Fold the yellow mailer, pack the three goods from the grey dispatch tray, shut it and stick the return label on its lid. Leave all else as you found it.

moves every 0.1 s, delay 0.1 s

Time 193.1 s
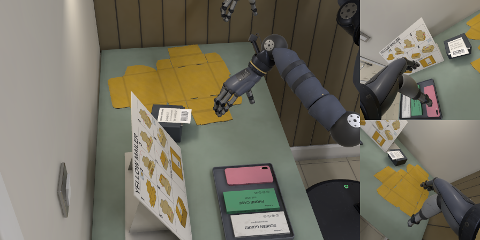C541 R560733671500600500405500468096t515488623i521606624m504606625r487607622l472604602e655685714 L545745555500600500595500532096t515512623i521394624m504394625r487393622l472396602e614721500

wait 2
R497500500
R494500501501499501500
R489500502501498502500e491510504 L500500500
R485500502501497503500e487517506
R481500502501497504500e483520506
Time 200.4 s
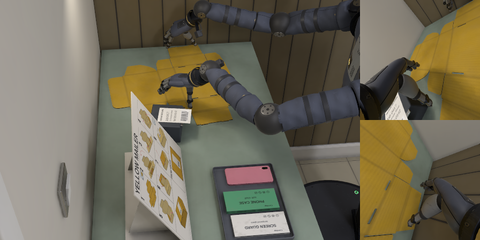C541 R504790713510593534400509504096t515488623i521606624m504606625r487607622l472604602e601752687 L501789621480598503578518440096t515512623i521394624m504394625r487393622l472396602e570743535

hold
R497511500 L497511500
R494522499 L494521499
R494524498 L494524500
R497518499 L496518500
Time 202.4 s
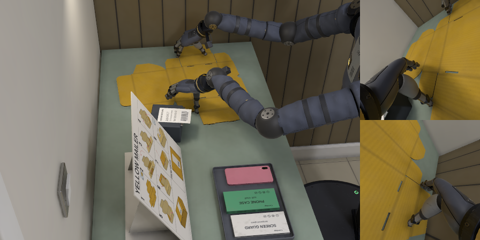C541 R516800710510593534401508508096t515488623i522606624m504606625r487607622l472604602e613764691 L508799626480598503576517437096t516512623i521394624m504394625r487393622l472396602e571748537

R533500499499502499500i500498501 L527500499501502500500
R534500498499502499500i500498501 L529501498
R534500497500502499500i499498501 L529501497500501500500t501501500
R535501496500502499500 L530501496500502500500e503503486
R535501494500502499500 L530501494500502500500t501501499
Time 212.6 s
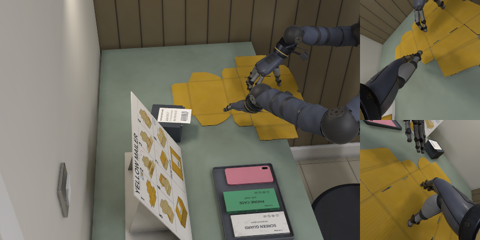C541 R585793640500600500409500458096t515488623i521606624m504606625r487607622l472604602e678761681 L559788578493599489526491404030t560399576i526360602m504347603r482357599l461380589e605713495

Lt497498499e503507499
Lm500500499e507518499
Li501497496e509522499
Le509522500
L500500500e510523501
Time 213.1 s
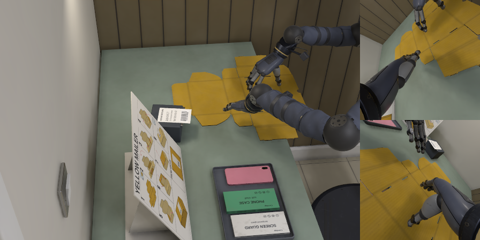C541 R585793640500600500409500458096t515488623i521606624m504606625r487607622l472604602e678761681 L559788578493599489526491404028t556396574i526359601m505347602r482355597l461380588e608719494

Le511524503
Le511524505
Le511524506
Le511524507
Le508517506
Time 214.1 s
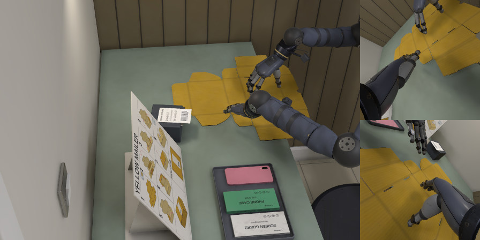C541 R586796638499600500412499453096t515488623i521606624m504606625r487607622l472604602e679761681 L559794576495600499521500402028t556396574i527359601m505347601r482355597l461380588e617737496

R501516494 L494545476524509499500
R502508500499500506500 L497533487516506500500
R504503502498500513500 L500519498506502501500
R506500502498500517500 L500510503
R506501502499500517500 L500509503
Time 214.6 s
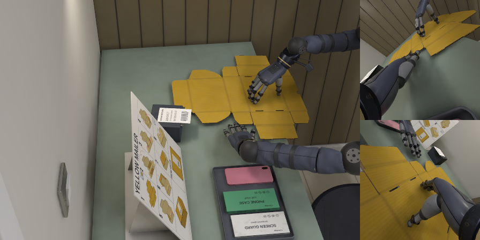C541 R586800635483599498415484450096t515487623i521606624m504607625r487607622l472604602e687763680 L558811570497596528510528405028t556396574i527359601m505346602r482355597l461380588e625748500

R504502502499500511500 L498506513
L497502525
L496500533m500500499
L497500533
L497499533
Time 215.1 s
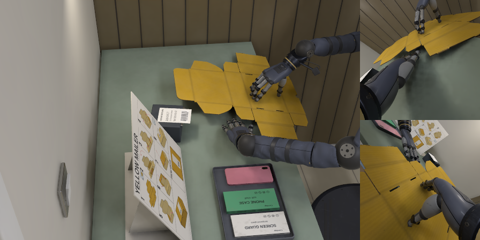C541 R587799635474596497417476450096t515488623i521606624m504607625r487607622l472604602e692764680 L557813580497596527510528404028t556396574i527359601m505347602r482355597l461380588e623749506

L497499532
L496499533
L497499532i500497496m500500501
R498506501501500494500 L499499521
R497509501501500487500 Li500497495
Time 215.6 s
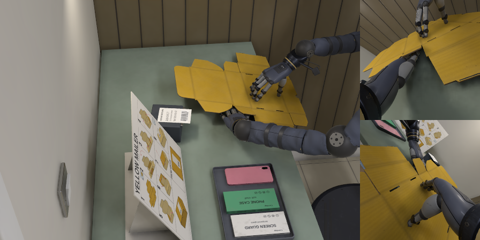C541 R587799635474597497417476450096t515488623i521606624m504607625r487607622l472604602e692764680 L555812597497596527510528404028t556396574i527359601m505346601r482355597l461379588e619750518

R495511500502500482500 L499499501
R496512500502500481500 L500497501i500497496m500500499r501500500
R498511501501500487500 L502488502m500501501
R501510501501500493500m500500502 L506479502
L511475502t500499498i502495494m499498497e501495478
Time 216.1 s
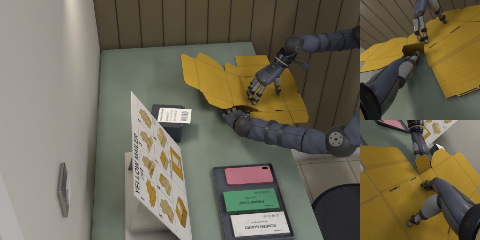C541 R585801635496600498414496450096t516487623i521606624m504606624r487607622l472604602e680762680 L557809597497597526511526404026t555397575i524363604m506348604r483356598l461379588e619749516

Rt499501500 L516477503i504493491
L520483504t500499498i504492489
L521490504i505491488
Rt500502501m502500502 L510499492t499499499i506491488
L496510479i506493489
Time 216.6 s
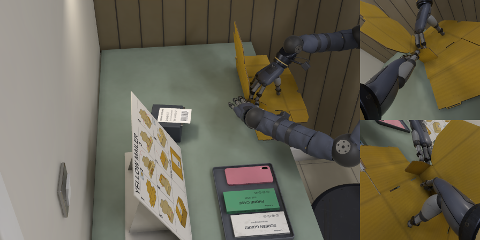C541 R585801635496600499413496450096t515487622i521606624m503606625r487607622l472604602e680762679 L564802597497596527511527404027t555396573i524360601m504347602r483356598l461379588e621748508

Rt500502501m502500501 L490515471i505495491
L493513473i504499495
L495511475t501501501i504498495
L496509477t501501501i503499497
L504503487i501499499l500498497
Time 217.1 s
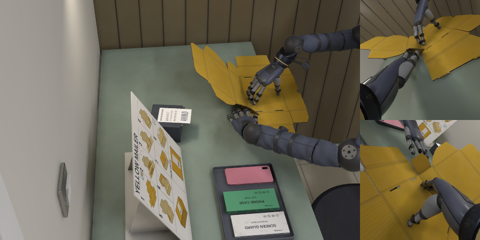C541 R586801635496600499413496450096t515488623i521606624m503607626r487607622l472604602e680762679 L561807584497596528511528404030t555395574i530354591m504347601r483356598l461379588e623749504

L516496499i498501503
Rm502499500 L522493505i497502505
L523492507i497502505l499498497
L522495514e505498491
L520498522i500499500
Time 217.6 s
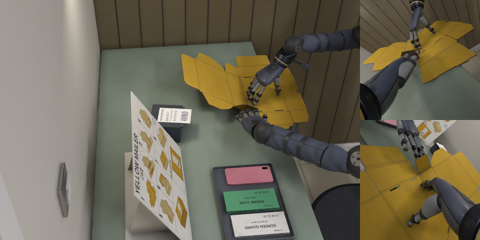C541 R586801635497600499413497450096t515488623i521606624m504607625r487607622l472604602e680762679 L570805584497596527511527404029t555396574i527356596m504347602r483356598l461379588e628749497

Rm503499501 L515500527i500501501m501500501
L512500527500500500500i500501501m502500501
L518494509497495499500m502500500
L529487489495489499500m502499499
Rm502498502 L536484476494486498500
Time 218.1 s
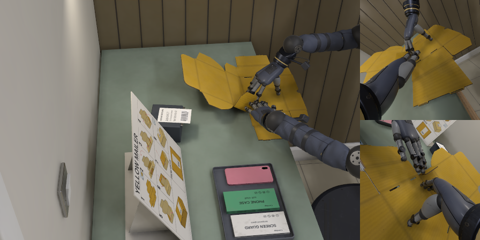C541 R585801635497600499413497450096t516488623i521606624m504607625r487607622l472604602e680762679 L582802591496597523518524405029t555396574i527357597m505348603r483356598l460379588e631748493

L538483476494486498500m500498498
R502509500 L539487480494485498500m499500499
L543492484495483498500m499500500
L549500489497480499500
L553507493500477500500e569525498
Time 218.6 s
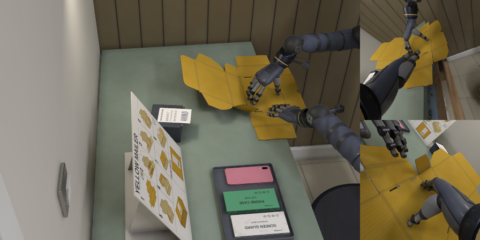C541 R585801635497600499413496450096t516488623i521606624m504607626r487607622l472604602e680762679 L602796581493599514543515411029t555396574i527357597m504346601r483356598l460379588e644747481

Rt499502500 L557511497501475501500
L555512498501476501500
L536508499500484501500
hold
L500503500499499500500
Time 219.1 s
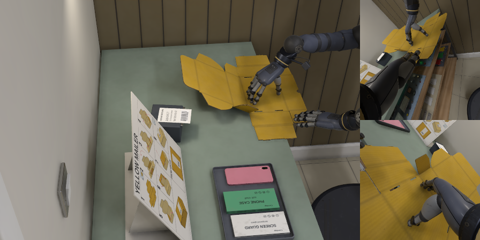C541 R586801635497600499413497450096t515488623i521606624m504608626r487607622l472604602e680762679 L627800579487598512572518433029t555396574i527357597m504346602r483356598l460379588e682757483

Rt499502500m501497500
Rt499504501
hold
Rt499505501
Rt499506501m502497501 L498501501
Rt499507501
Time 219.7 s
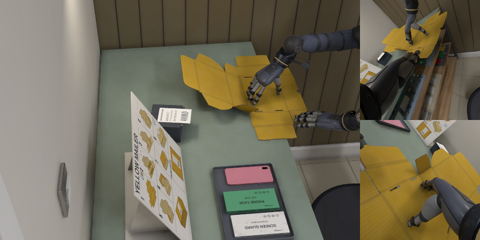C541 R585801635497600499413497450096t515487622i521606624m504607625r487607622l472604602e679762679 L627800579487598512572517433029t555396574i527357597m504346602r483356598l460379588e683758484

Rt499505501m502496502
Rt499504501
Rm501495502
Rm501495502
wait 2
Rm502495502
L501502500500498500500
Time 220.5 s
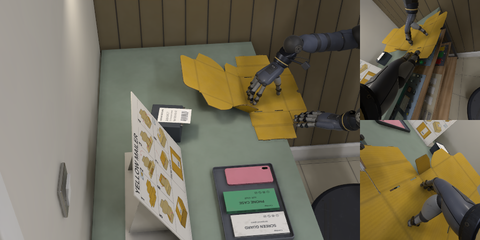C541 R586801635497600499413497450096t515488623i521606624m504607625r487607622l472604602e680762679 L627800579487598512572517433029t555396574i527357597m504346602r483356598l460379588e683758484

L512512501500492500500
L522523501500486500500
L523529503500487500500l500498497
Rm501495501 L516531504500491500500
L506532506500494500500
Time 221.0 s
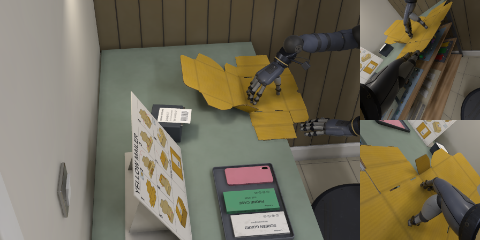C541 R586801635497600499413497450096t515489623i521606624m504607626r487607622l472604602e680762679 L635810580485598510582518446029t555396574i527357597m504346602r483356598l460379587e700759491

Rt500503500 L498530507500496500500
L490518512
L483505516500499500500
Rt500504501 L480498518500498499500
Rm502494501 L480497518e484512517
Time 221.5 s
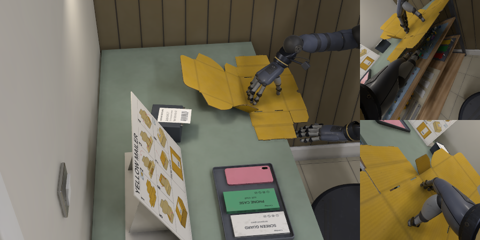C541 R586801635497600499413497450096t515488622i521606624m504607625r487607622l472604602e679762679 L630819587485598509585517451029t555396574i527357597m504346602r483356598l461379588e701764504

L481497518500498500500e483511517
Rm501494501 L482495516e485510516
L487485510500501500500
L492474503500505500500
Rm501494502 L489471497500510500500m500499499r499499499
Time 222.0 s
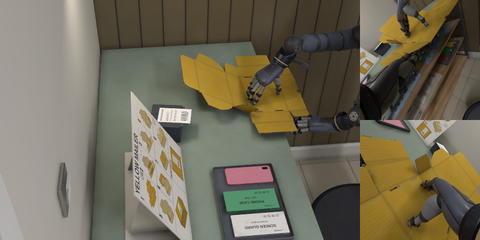C541 R585801635497600499413497450096t515488622i521606624m504607625r487607622l472604602e679762679 L623815593485599508585517451029t555396574i526357597m504347603r483356598l461379588e695768509

L484474493500514500500t499500500m500499498
L480476495501517500500i500498498m500499498
Rm502493502 L479478498501518500500t499499500
L480480503501517500500i499496495m500499500
Rm502493502 L484482509501515500500t499499499i500495495m500500501
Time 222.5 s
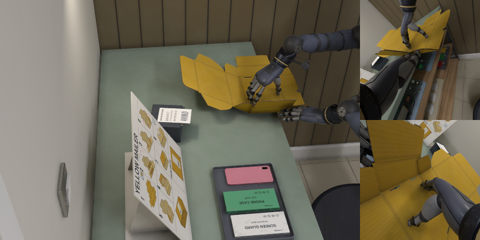C541 R585801635497600499413497450096t515489622i521606624m504607625r487607622l472604602e679762679 L615803591488599511569516429028t554396575i526360600m504346601r482355597l461379588e675766497

Rm502493502 L488487514501511500500t501500499i501495494
L495492515i501494494m500501500
Rm502492502 L511503502501493500500i501499498m500499499
L526514486501484500500i503496494m500500499
L534520476500483500500
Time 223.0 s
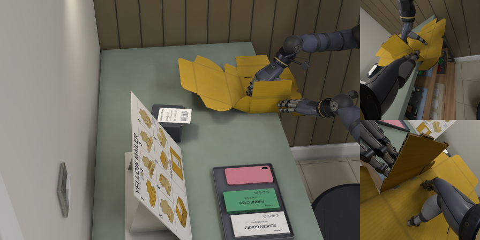C541 R585801635497600499413497450096t516488622i521606624m504607625r487607622l472604602e679762679 L615799594489598513565517426029t555396574i525357598m504346601r482355597l461379587e666765498

L533521475499486500500m500501501
L528524479500489500500i501498496
L522527484500492500500i500500499e537490496
L515531491499495500500e523494501
L509531500i500500499
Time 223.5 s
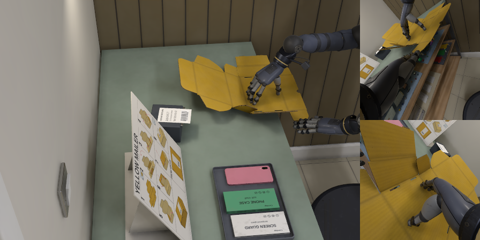C541 R585801635497600499413497450096t515489623i521606624m504607625r487607622l472604602e679762679 L630812584486598511579518442029t555396574i527357598m504347602r482355597l461379587e694762494

L507520515i500500499
L507505526i500500499
Rm502491501 L505490523i500500499
L503480515i500496495
L500473509i500496495
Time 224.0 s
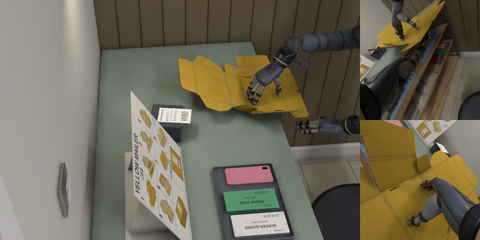C541 R585801635497600499413497450096t516489623i521606624m504607625r487607622l472604602e679762679 L634816592486598510580517443027t555396574i527361602m504347602r482355597l461378587e699764503

L498470510
Rt499504501 L495471516
Rm501492502 L493476523500501500500
L494486527500502500500i501496494l499498497e487511522
L497496523500503500500i501495493e482509514
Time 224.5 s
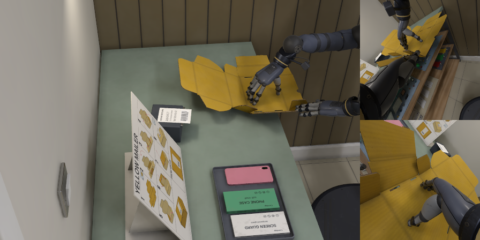C541 R585801635497600499413497450096t515488622i521606624m504606625r487607622l472604602e679762679 L632802600486598510580517442027t555396574i525361602m504347602r482355597l461378587e698767510

L502505500500501500500i502495493e493500493
L506512477500498500500i502496493
L506520470i502496494
L502524476i501499497
L500517488i500500499
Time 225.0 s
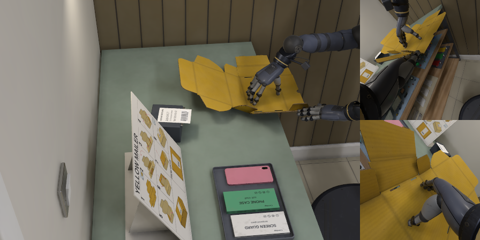C541 R585801635497600499413497450096t515489623i521606624m504606625r487607622l472604602e679762679 L634807595486598510580518442029t555396574i527357598m504347602r482355597l460378587e697766506

hold
L499501500i499500500
Li500500499
Li500497496
hold
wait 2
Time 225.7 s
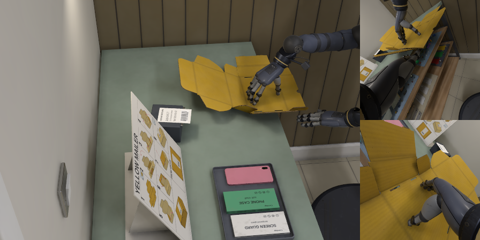C541 R585801635497600499413497450096t515489623i521606624m504606625r487607622l472604602e679762679 L634810593486598510580517442027t555396574i526360601m504347602r482355597l460378587e697765502

R514494506500502500500t500515502i500487501m500489500r500492500l500494503
R527481511500505504500t500518502i500484501m500487500r500488500l500491505
R533479518499508513500t500515501i500486501m499490500r500488500
R538488523498511520500t500511500i500488500m500488500r500488500l501494503
R541495526497513523500t500512500i500487500m500488500r500488500l501491503
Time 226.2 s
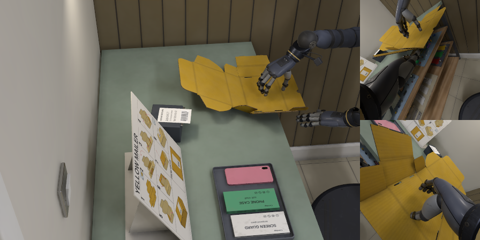C541 R596795640485599499410486458070t515506625i521590625m504593626r488594622l472596607e692762684 L634810593486599510580517442027t555396574i526360601m504347602r482355597l460378587e697765502

R540498526497513524500i500489500m500488500r500488500l501490502
R539500526498513525500i500489500m500488500r500488500l500489501
R539502526498513525500i500495500m500493500r500488500l500488500
R535507523498511523500t500502500i500495500m500494500r500495500l500490500
R529513518499509521500t500503500m500497500r500496500l500495500
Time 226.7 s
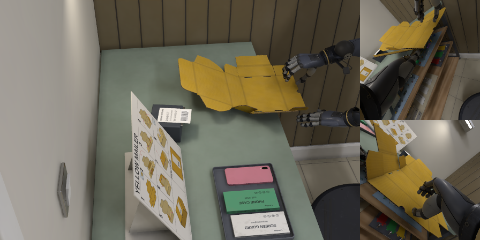C541 R615794654444583502419445480043t515517625i521574626m504575626r488575622l473579609e736757675 L634810593486599510580517442027t555396574i526360601m504347602r482355597l460378587e697765502

R520522511499505518500t500504500r500498500l500497500
R512527506499501514500t500507498i500496499m500497499
R505519503500499508500t502520495i499489498m500494498l500499500
Rt500501500i500501500m500499500
Rt500495502m500502501
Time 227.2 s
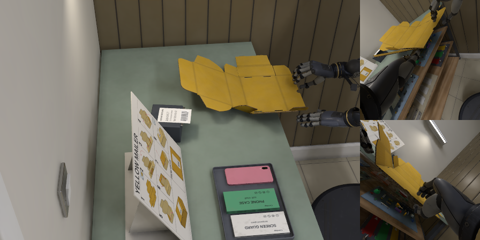C541 R622802658425566504434426485022t516530622i521566624m504569624r488573622l473575609e746756663 L634810593486599510580517442027t555396574i526360601m504347602r482355597l460378587e697765502

R501500499500500500500t499490502
hold
hold
R490502500500500501500t500505500i500496500m500495500r500496500l500496500
R480503499500500502500t500505500i500495500r500495500l500495500
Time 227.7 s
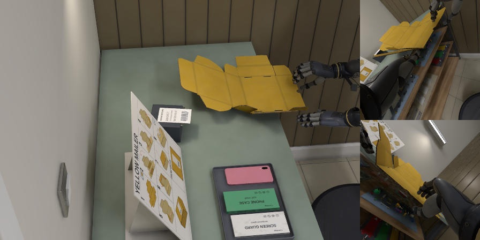C541 R622802658425566504434426484035t515522624i521572625m504572626r488573622l473575609e746756662 L634810593486598510580517442027t555396574i526360601m504347602r482355597l460378587e697765502

R475502498499499502500i500495500m500494500r500495500l500495500
R477502498499499502500t500504500i500495500m500494500r500495500l500495500 L500500500
R485501499i500495500m500494500r500495500l500495500 L500497501
R495499500500499501500t500503500i500495500m500494500r500495500l500495500 L499494501
R500499501500499501500t500504500i500495500m500494500r500495500l500495500 L498493501
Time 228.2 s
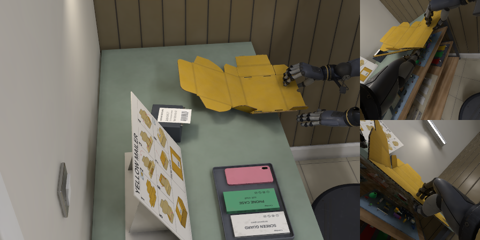C541 R611803657423563502437424485020t515528624i521564625m504563626r488565622l472566609e737762663 L634809593486599510580517442027t555396574i526360601m504347602r482355597l460378587e697765503

R500499500500499501500i500495500m500494500r500495500l500495500 L498493501
R500498500500499501500t499500500i500499500m500499499r500493500l500494500 L498493502500499500500
R500498500500499501500t501514495i499493497m500496497l500495500 L497494501
R500499500500499501500t503529488i499486494m500492495 L497494501
R499499500501499500500t505536482i499480491m501489495 L497492502
